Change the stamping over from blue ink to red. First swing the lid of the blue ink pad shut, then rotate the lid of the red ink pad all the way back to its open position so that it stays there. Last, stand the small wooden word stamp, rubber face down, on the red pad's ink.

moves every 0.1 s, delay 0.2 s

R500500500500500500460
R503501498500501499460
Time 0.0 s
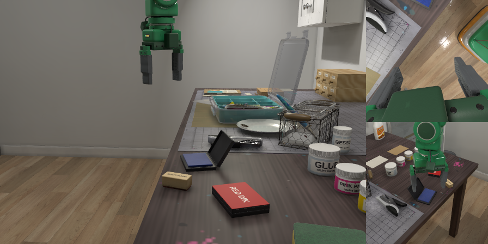C514 R487530475501600503429503429094e439417454

R507503496500503498463
R514507492501508496500
R521512487501512493500
R526515484502514492500
R529517482502516491500
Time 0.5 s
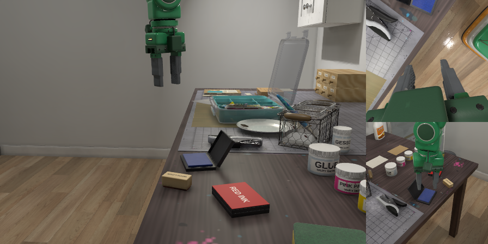C514 R492532473505600504424506436047e440419453

R530517482503516491500
R529517481503516490500
R529518481504516490500
R529518481505516490500
R527517482505515491500
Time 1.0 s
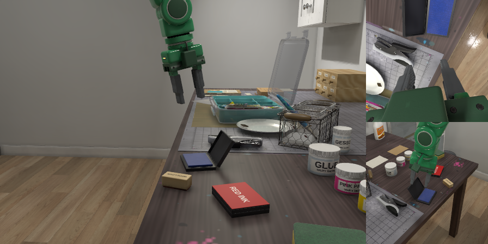C514 R508541463522597505411522460047e446425450

R524515485504513492500
R519511489503510494500
R512506493502506496500
R506502496502503497500
hold
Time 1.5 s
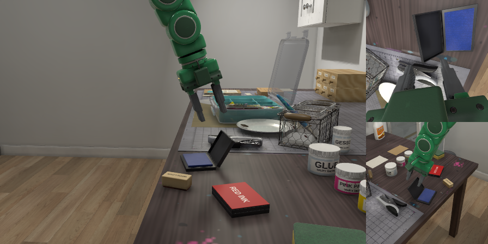C514 R520549455535594505408535484047e452434446

R501500500
hold
hold
R501503497
R504509493
R507516488
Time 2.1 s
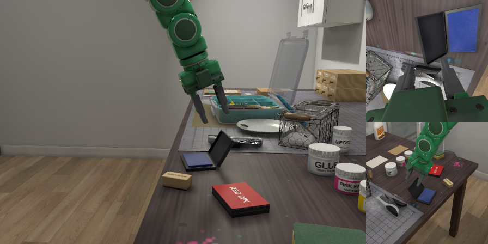C514 R521549455537593506408537486047e453435445

R509522483
R509524485
R509522492
R508517498
R505513499
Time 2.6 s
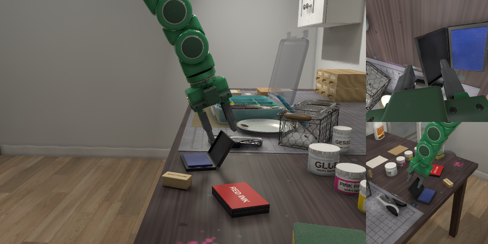C514 R526560448536593506408537486047e459442439

R502509500
R501504500
hold
hold
R499500500500499500460
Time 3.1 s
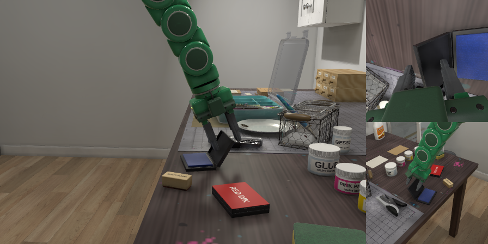C514 R528565448537593506408537486047e463447439

R499500500500499500460
R500500500500500500466
hold
hold
R499502500
R496501499
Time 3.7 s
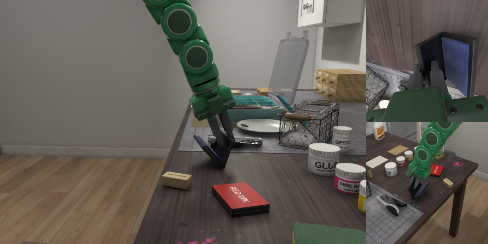C514 R528563448536593506408537485012e463446439

R494499499
R493497499
R492496499
R491495499500500500497
R491496499
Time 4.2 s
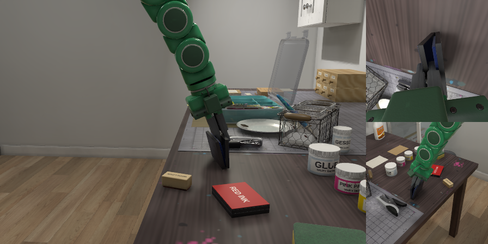C514 R525563447537593506408537485008e461445439

R491496498
R491498498500500496500
R492500499501500491500
R494500499502500487500
R495500499503500486500
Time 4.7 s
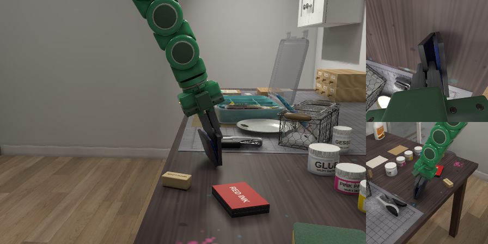C514 R520561447539592506409540485008e457442438

R495500499502500490500
hold
R500500500500500499500
hold
hold
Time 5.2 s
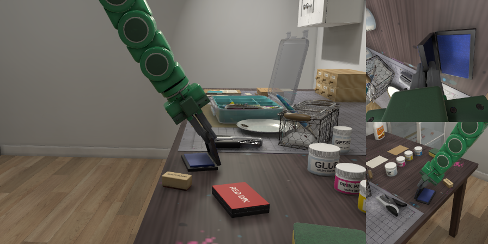C514 R518561446556583509419556487008e452443433

R501500500500500500526
hold
hold
R500500500
R498500500500500501500
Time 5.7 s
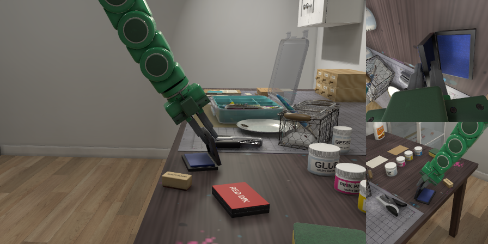C514 R518561446556582509419557487022e453443433

R488500498499500504500
R479501495499500507500
R478502495499500509500
R481504496498500509500
R483507497498500509500
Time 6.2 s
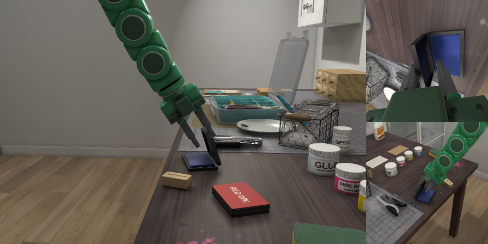C514 R513561445551585509416552486034e451442434

R485509498499500509500
R486511498499500510500
R489512498498500510500
R490513498498500510500
R492512499498500509500
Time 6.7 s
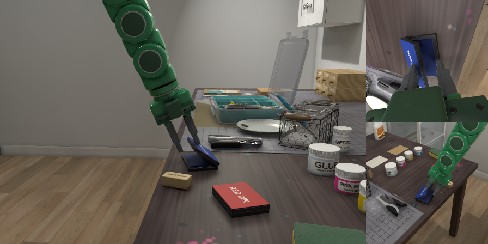C514 R505565444538592507409539485034e451441435

R495511499499500509500
R498509499499500508500
R498508499499500505500
R499508500
hold
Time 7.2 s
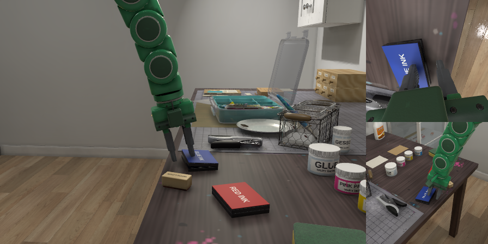C514 R501572443521598504404521484034e456445438

R499504500
R498498500
R496491499500500501500
R497483495500499501500
R499478490500499502500e494483486
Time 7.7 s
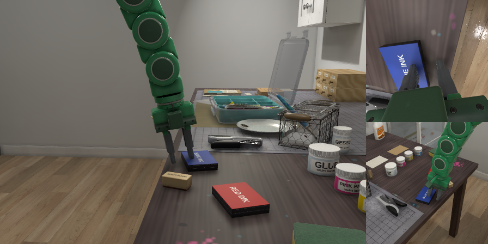C514 R500573443520598503403520484034e457445439

R506480482499499503500
R513485474499499504500
R521490466499498504500
R525493462499497504500
R525495460499497505500
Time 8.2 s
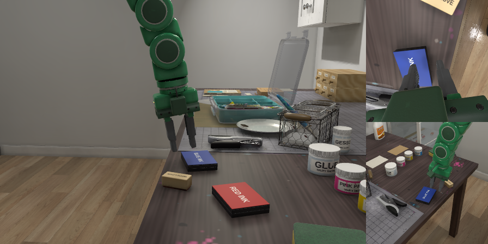C514 R502563435515599503403516482034e456439431

R526495460499498505500
R525495460498498505500
R526495461498497504500
R524496463499497504500
R521496467499498503500
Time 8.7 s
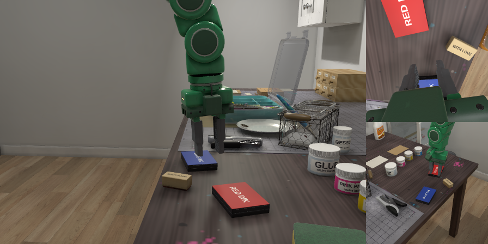C514 R516560414506600501403506477034e466442414

R515497477499499502500
R509499486
R504499494
R501499498
hold
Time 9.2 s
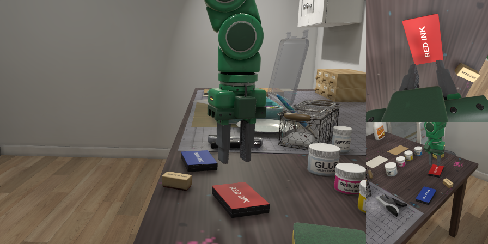C514 R526558399500600500403500474034e473447404

hold
R500503499500500500540
R501506496500500501540
R502511492500500500540
R502514490500500500540
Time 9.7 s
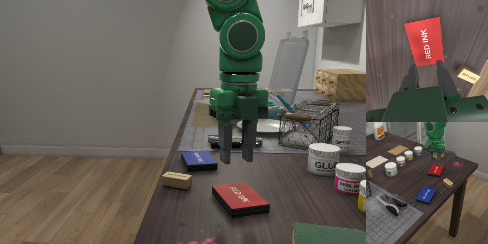C514 R526559398500600500404500474036e474447404

R501515490500500500529
R501515490
R500515493
R500514496
R500512498
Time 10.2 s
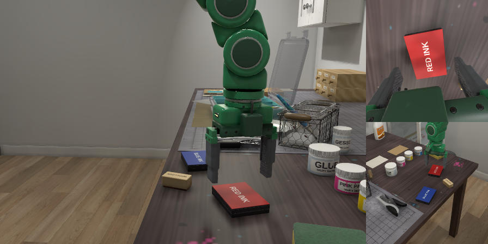C514 R527566393500600500403500474094e476453400

R500511499
R500509500
R501505500
R501502500
hold
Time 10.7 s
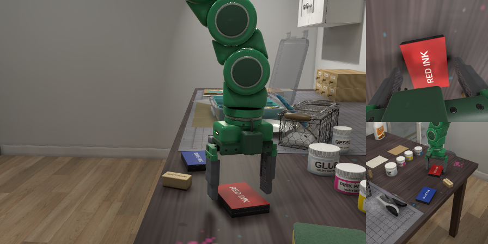C514 R527572392500600500403500474094e478458399

hold
hold
R500499500500500500470
hold
hold
hold
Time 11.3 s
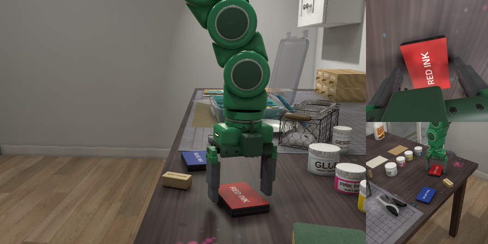C514 R527573392500600500403500474088e478458399

hold
hold
R500499500499500504494
R500496500497500511500
R501495500496500516500
R502495500495500517500
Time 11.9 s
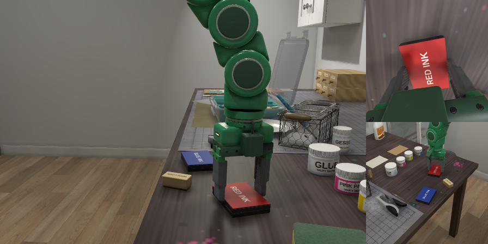C514 R527573392498600499404498474069e479459399

R501495500495500517500
R502495501496499515500
R502497500496500514500
R501498501497500510500
hold
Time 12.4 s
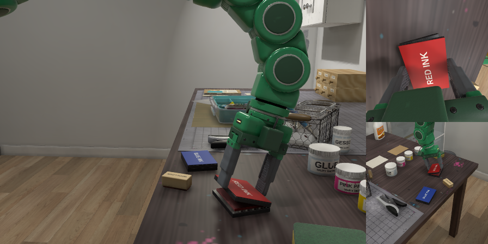C514 R528570392469595492409468475069e490471405

R499501500
hold
hold
hold
R501500500500500500511
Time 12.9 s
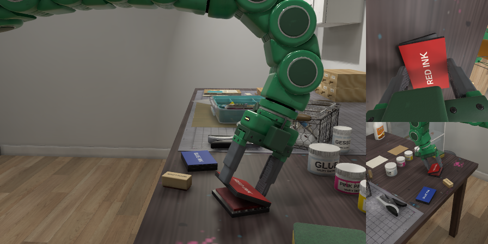C514 R528569392461591489412459476069e493478406

hold
hold
hold
R500499500501500498500
R500497500502500492500
R500496500503500488500
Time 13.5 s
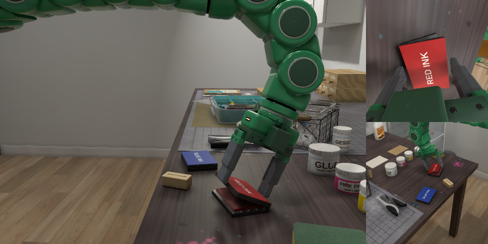C514 R528569392461591489412459476080e494478406

R498495499504500485500
R496496499505500485500
R494494498505500484500
R492496498505500483500
R491496497505500482500
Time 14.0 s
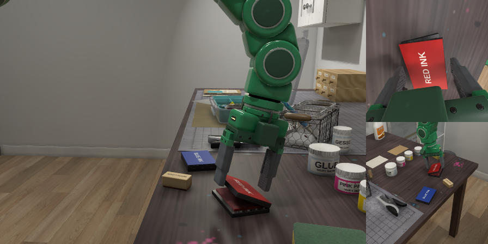C514 R527568392481598495405481474080e484462403

R489496497505501482500
R489497498505500484500e469483478
R493497499503500490500e480491484
hold
hold
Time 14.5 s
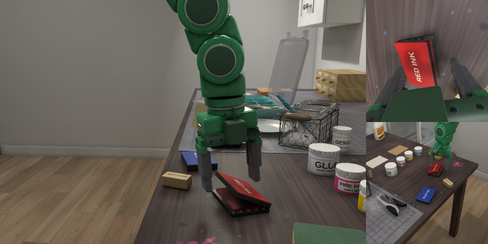C514 R523566391514599504405514474080e468448393

hold
hold
R500499500500500499460
R501501500502500492460
R502503500504500485460
R503504501505500482464
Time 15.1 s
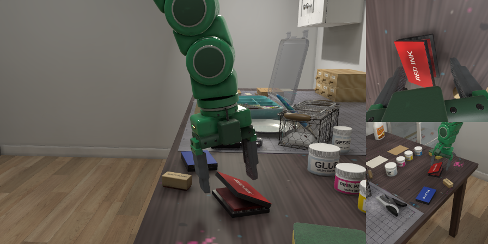C514 R522566391517598505405518474076e466448392

R503504501506500481500
R501505501506499481500
R503503501505500482500
R504500503503500488500
R505495502
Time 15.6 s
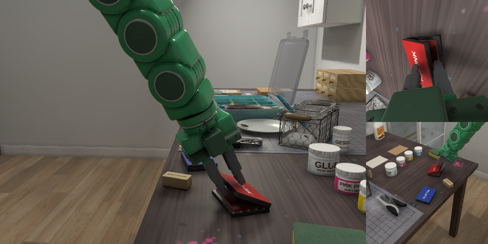C514 R523568391547588513416548477026e454452377

R507490502
R508486502
R509485502
R508487502
R505493502
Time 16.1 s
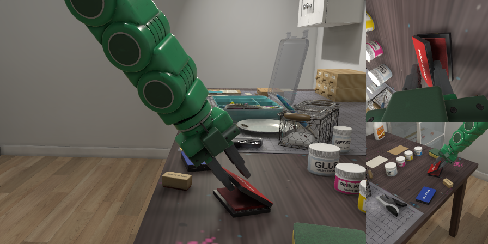C514 R526564392555582515421557478026e451454373

R501498501
hold
hold
R500500500500500500481
R500500500
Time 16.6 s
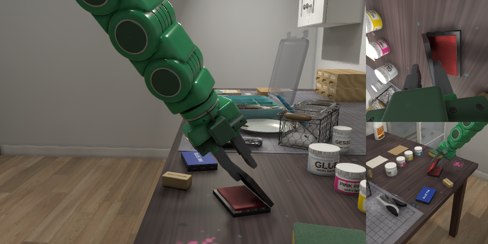C514 R529561393555582515421557478026e451452374

hold
hold
R500500500500500502500
R503498500498500508497
R506497501496500515500
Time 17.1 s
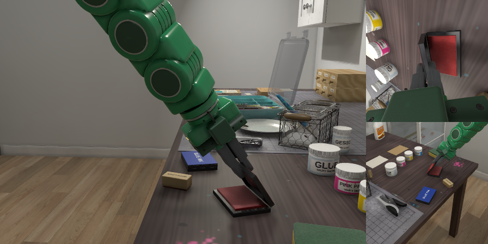C514 R529561393555582515421557478008e451452374

R509496502495500518500
R510496503494500519500
R509497503494500519500
R510497503494500519500
R510498502494500518500
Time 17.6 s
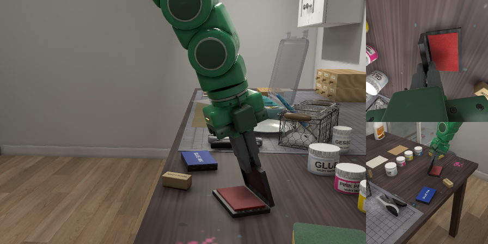C514 R532559394529595509408530475008e464446389

R510500502494501518500
R509500502495500516500
R508501502496500515500
R507501502496500513500
R506502502496500511500
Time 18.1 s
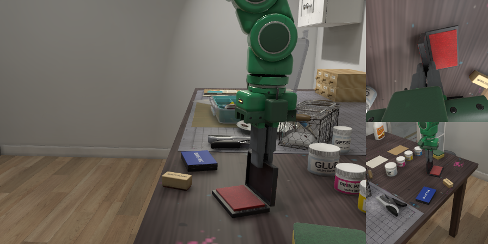C514 R537559395496600500404496473008e481454402

R506502501497500510500
R506502500497500509500
R504502500498500507500
R502501500499500503500
hold
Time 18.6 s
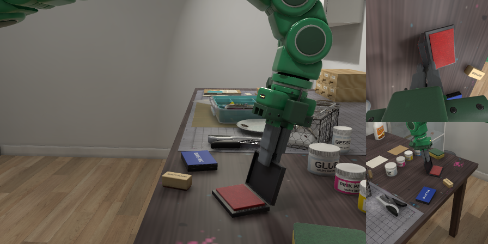C514 R540559396476597494407475474008e492470407

hold
hold
R500500499500500500540
R500500499500500500540
R500500500500500500538
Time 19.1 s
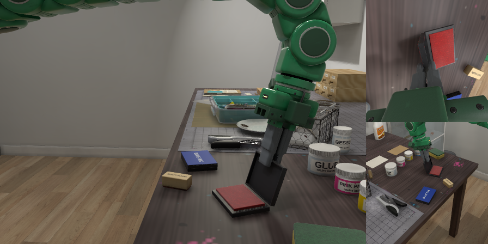C514 R540560396474596493407473474008e493474408

hold
hold
hold
R502500500500500499500
R511502502502500492500
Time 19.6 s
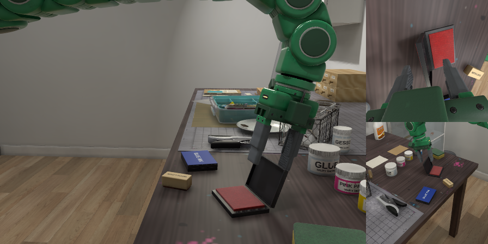C514 R540560396474596493407473474055e493474408

R519503505504499485500
R520502506505499483500
R520501507505500482500
R517503505505500481500
R513504504505500481500
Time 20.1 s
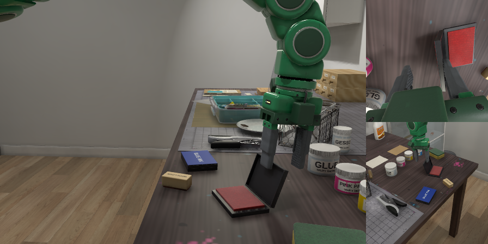C514 R547561398491600498404491473055e490468406

R510505503505500483500
R509508504504500485500
R507509503503500488500
R505509502503500490500
R503509501502500493500
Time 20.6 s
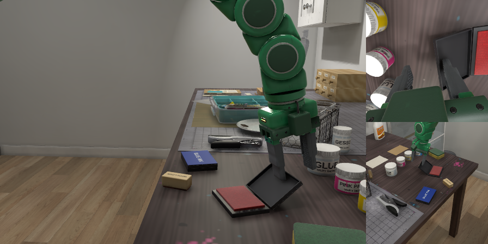C514 R555565400524597507407525474055e483461402

R502508501501500495500
R500510500
R500510500
hold
hold
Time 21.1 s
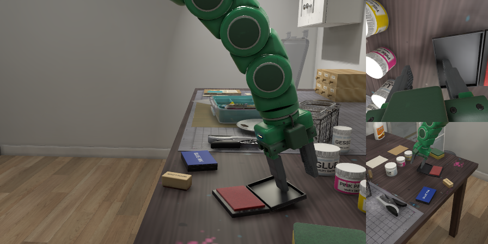C514 R556570400533594509409534474055e481463400

R500497500
R499494500
R497486499
R493479499500499500500
R488475499499497499500
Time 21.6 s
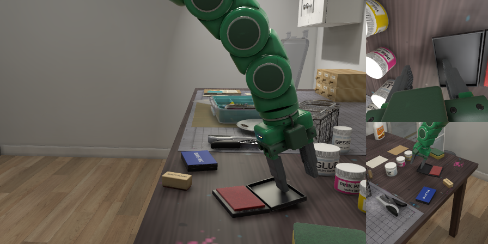C514 R556569400533594509409534475055e481463400

R483475500497495498500
R475479502495492498500
R468487505493488498500
R465490507491486498500
R462494508490485499500
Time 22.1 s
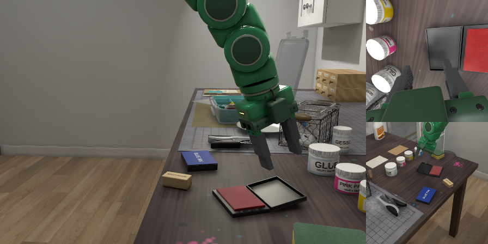C514 R546557401535593507414535464055e473451399

R462496507490484499500
R462498507489484499500
R464500507489484500500
R462502507489485501500
R463503507489485501500
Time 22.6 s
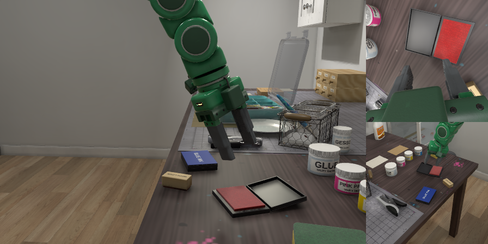C514 R526555405538592500429529435055e460439406

R463504508489485502500
R464506508489485503500
R464508508489485503500
R466508507490486503500
R471506506491488503500
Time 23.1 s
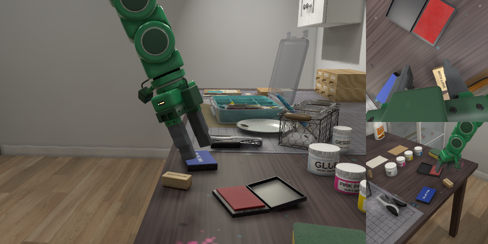C514 R507557409538592492450513414055e450435418

R479504504493491503500
R486503503496494502500
R494502502498497501500
hold
hold
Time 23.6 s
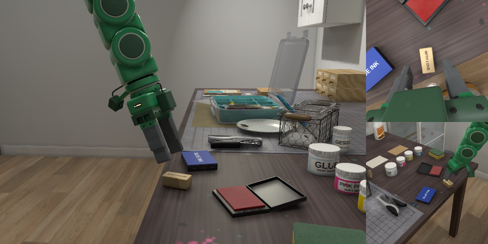C514 R495560412537592487466501406055e444436429

R500499500
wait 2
R503505500500501500500
R505511499500502500500
R506516498500502500500
R506518498500502500500
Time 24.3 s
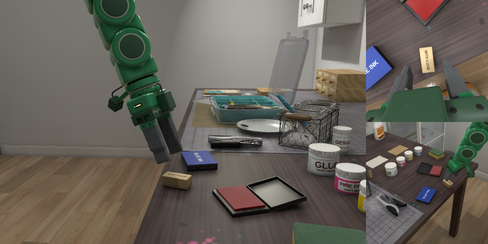C514 R495561412537592487465500406055e444437430

R505519498
R503517498
R502513498
R502508498
R501504499
